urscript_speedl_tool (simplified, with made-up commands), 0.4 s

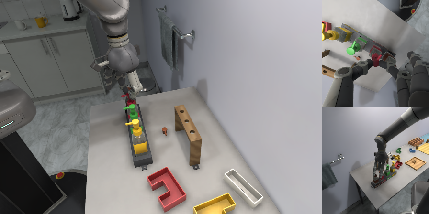R -139 400 585, 0 100 0, -65 0 76, 13, tips 0 -18 173, 30 95 176, 0 18 177, -30 94 176. Base. Camera 578, -4 63 78, 100 7 0

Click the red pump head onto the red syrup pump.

speedl(in_tool([-0.002, -0.001, -0.029, 0.00, 0.00, 0.00]), a=5)
rq_move(255)
set_thumb([0.000, 0.000, 0.000])
set_index([0.000, 0.000, 0.000])
set_middle([0.000, 0.000, 0.000])
set_ring([0.000, 0.000, 0.000])
set_base([0.000, 0.000, 0.000])
